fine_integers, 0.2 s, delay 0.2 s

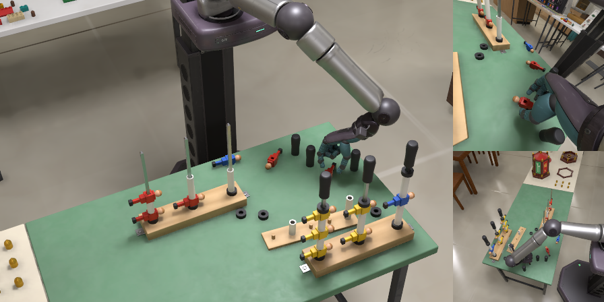R 569 112 56, 18 -25 -95, -81 -58 0, 22, tips 15 21 124, 15 72 125, 7 44 74, -10 40 66, -22 39 60. Base. Camera 1781 -709 1464, -68 28 -68, 41 91 -4
56908,11242,5609,26391,-13550,4176,2168,1488,2138,12447,1530,7241,12520,653,4372,7379,-962,4007,6615,-2153,3867,5984,0,0,0

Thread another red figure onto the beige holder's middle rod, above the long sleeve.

56090,10689,3910,26390,-13550,4179,2187,1500,2116,12448,1526,7248,12518,651,4373,7389,-967,4002,6552,-2135,3862,5987,14,-14,0
